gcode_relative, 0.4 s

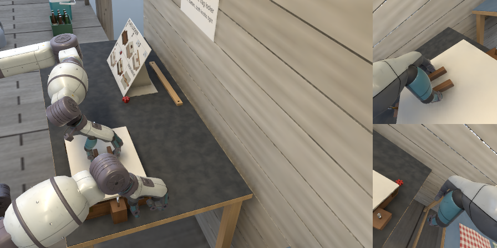R 700 -601 169, 0 0 -100, 100 1 0, 35, tips 21 20 153, 21 96 155, 9 54 92. L 622 -256 104, 0 -1 -100, -100 0 0, 63, tips 21 -19 153, 30 -102 155, 6 -102 154. Base. Camera 491 -1246 1050, 34 71 -62, 92 -37 7

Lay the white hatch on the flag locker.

T1 G91 G1 X0.0 Y0.0 Z0.0 A0.0 B0.0 C0.0 S35.0
T2 G91 G1 X-0.1 Y0.0 Z-9.6 A0.0 B0.0 C0.0 S48.1
